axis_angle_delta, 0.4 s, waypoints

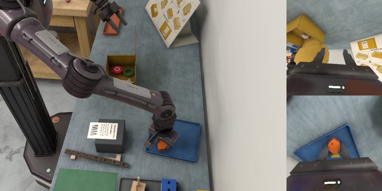R 555 -384 19, 8 9 -99, -76 65 0, 39. L 408 231 158, 60 -40 -70, 56 83 0, 60. Base. Camera 405 -955 1020, 7 64 -77, 100 -8 2

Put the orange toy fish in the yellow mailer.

right position: -0.2 0.2 2.4; rotation: -0.41 0.34 -0.84 0.6; gripper: 2.6
left position: 0.0 0.1 0.0
base: 0.0 0.0 0.0
